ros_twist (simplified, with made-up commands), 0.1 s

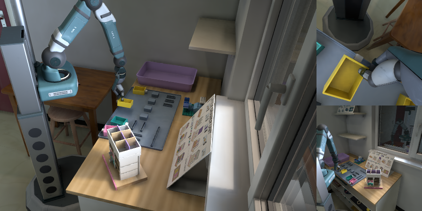R 411 -18 76, 41 -43 -81, -57 57 -59, 0, tips 34 52 118, 20 49 122, 6 41 64. Base. Camera 49 -1319 948, 34 75 -56, 92 -38 5

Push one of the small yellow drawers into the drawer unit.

twist: {linear: {x: -0.089, y: -0.128, z: 0.064}, angular: {x: -0.07, y: 0.03, z: -1.78}}
gripper: {position: 0.000}
thumb: {thumb_x: 0.000, thumb_y: 0.000, thumb_z: 0.000}
index: {index_x: 0.000, index_y: 0.000, index_z: 0.000}
middle: {middle_x: 0.000, middle_y: 0.000, middle_z: 0.000}
cmd_vel: {linear: {x: 0.000, y: 0.000}, angular: {z: 0.00}}
